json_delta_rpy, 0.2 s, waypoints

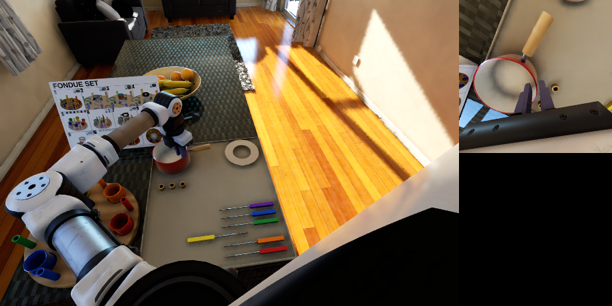R 773 -136 838, 0 -1 -100, -92 -40 0, 16. Base. Camera 237 -39 1435, 57 -33 -76, -50 -87 0

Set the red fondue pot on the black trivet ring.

{"arm": {"position": {"x": -0.9, "y": 0.5, "z": -4.0}, "rotation": {"roll": 0.0, "pitch": 0.0, "yaw": -0.5}}, "base": {"forward": 0.0, "left": 0.2, "turn_left": 0.0}}
